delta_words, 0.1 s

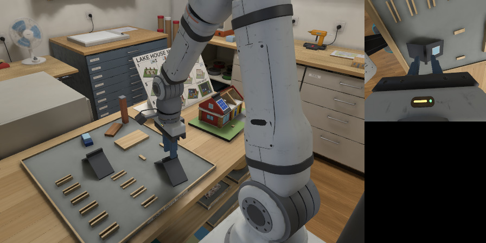R -37 492 623, 0 100 0, -54 0 84, 29. Base. Camera 585, 0 52 85, 100 -1 0

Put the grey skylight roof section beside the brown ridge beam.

R down 3 away 1 tipaway 0 B500500500
